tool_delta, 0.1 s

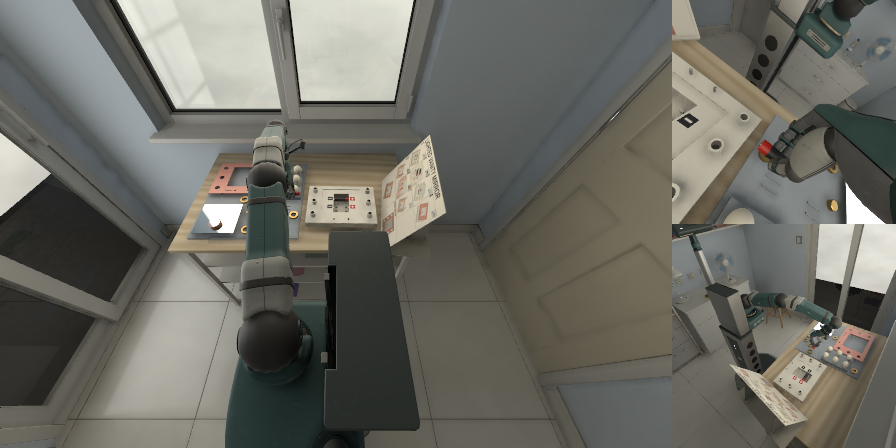R -180 656 678, 11 99 9, -3 9 -100, 12, tips 16 33 124, 22 60 125, 4 60 126. Base. Head -90 52. Camera 1528, 0 79 62, 100 0 0

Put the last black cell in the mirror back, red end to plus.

R500500500500500500488t501518494i499489496m500492497 B496500500 E501500
